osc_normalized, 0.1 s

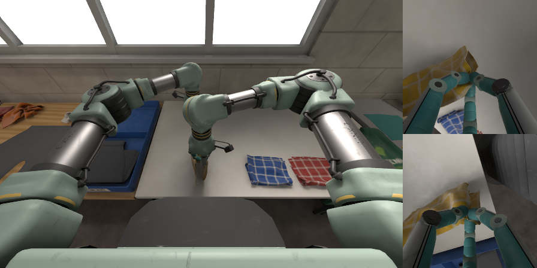R 371 -5 1043, -4 -3 -100, -63 78 0, 3, tips 0 -11 146, 2 3 146, -12 7 146. L 624 35 1046, 17 -1 -98, 97 15 17, 2, tips 0 7 148, 7 -5 147, -10 -5 147. Base. Head 0 49. Camera 106 0 1502, 66 0 -75, 0 -100 0

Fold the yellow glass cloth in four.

[0.043, -0.048, 0.009, -0.014, -0.015, 0.084, 0.70, 0.000, 0.000, 0.000, 0.000, 0.000, 0.000, 0.000, 0.000, 0.000, 0.026, 0.032, 0.008, -0.030, -0.006, 0.074, 0.55, 0.000, 0.000, 0.000, 0.000, 0.000, 0.000, 0.000, 0.000, 0.000, 0.000, 0.000, 0.000, 0.000, 0.000]
